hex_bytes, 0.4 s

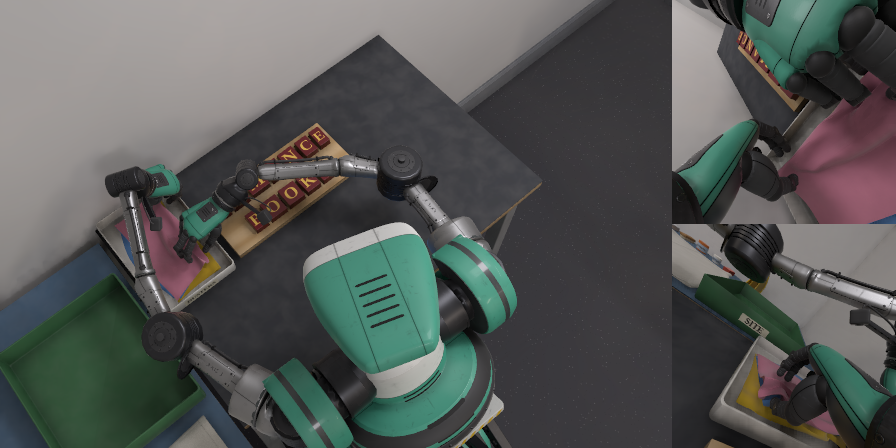R -368 1469 648, -31 91 -26, -72 -41 -56, 32, tips 15 23 124, 24 70 125, 6 70 125, -10 40 66, -22 39 59. L -468 1467 778, -41 91 9, -76 -29 -59, 33, tips 15 -23 125, 23 -70 125, 7 -71 125, -10 -40 66, -21 -39 59. Base. Camera 1520, -3 90 44, 100 4 0

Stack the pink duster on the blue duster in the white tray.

8097C572E8F27FA805AB08008008008008008008008008008008008008008008007B67D271F8988077CEA91800800800800800800800800800800800800800800800800800800
